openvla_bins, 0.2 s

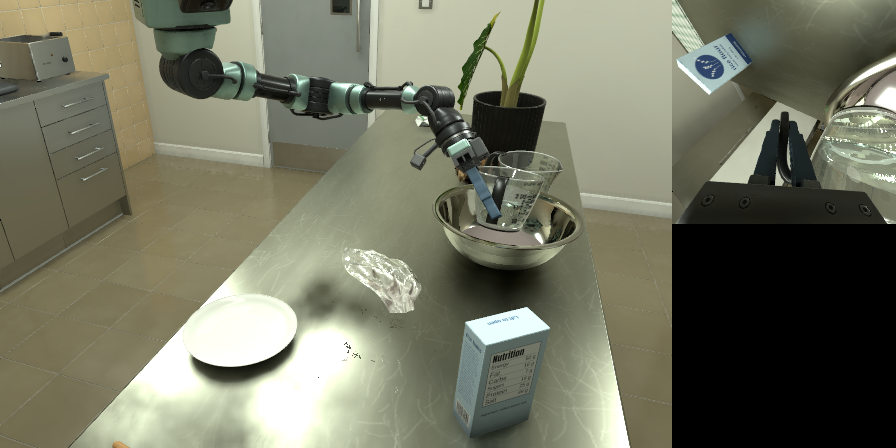R 286 -21 922, 40 89 -24, 41 7 91, 12. Camera 600, 0 -88 -47

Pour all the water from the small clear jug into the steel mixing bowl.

128 128 128 128 128 128 0
